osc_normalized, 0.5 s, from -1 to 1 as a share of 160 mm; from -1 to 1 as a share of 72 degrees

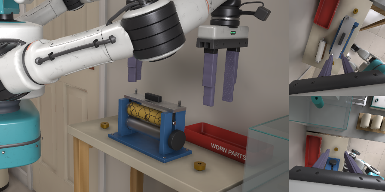R 498 -318 1013, 0 0 -100, -96 -28 0, 62. L 426 -4 1013, -1 0 -100, -68 -73 0, 34. Base. Camera -11 -968 1201, 43 87 -23, 90 -43 3

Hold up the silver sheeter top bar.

[0.002, 0.003, 0.004, 0.001, 0.000, -0.007, 0.03, 0.162, -0.396, -0.141, 0.001, -0.004, -0.392, 0.47, 0.000, 0.000, 0.000]
